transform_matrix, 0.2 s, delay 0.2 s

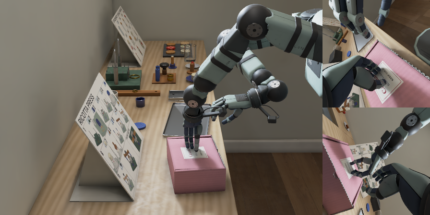R 412 -2 1017, 57 -21 -79, 81 31 50, 30, tips 12 18 104, 18 61 105, 3 60 105, -10 61 102. L 491 48 945, -2 24 -97, -11 96 24, 24, tips 12 -21 104, 18 -56 105, 3 -57 105, -11 -58 103. Base. Camera 551 1380 1638, 3 -92 -39, -100 -3 -2
right matrix: -0.141 0.807 0.574 0.412 0.927 0.311 -0.209 -0.002 -0.347 0.502 -0.792 1.017; gripper: 0.030; thumb: 0.012 0.018 0.104; index: 0.018 0.061 0.105; middle: 0.003 0.060 0.105; ring: -0.010 0.061 0.102
left matrix: -0.994 -0.106 -0.020 0.491 -0.108 0.964 0.242 0.048 -0.006 0.242 -0.970 0.945; gripper: 0.024; thumb: 0.012 -0.021 0.104; index: 0.018 -0.056 0.105; middle: 0.003 -0.057 0.105; ring: -0.011 -0.058 0.103
base: 0.000 0.000 0.000

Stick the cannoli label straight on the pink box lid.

right matrix: -0.140 0.808 0.573 0.413 0.927 0.311 -0.211 -0.003 -0.348 0.501 -0.792 1.017; thumb: 0.013 0.018 0.104
left matrix: -0.994 -0.106 -0.023 0.487 -0.109 0.963 0.248 0.080 -0.004 0.249 -0.969 0.941; gripper: 0.025; index: 0.018 -0.059 0.105; middle: 0.003 -0.058 0.105
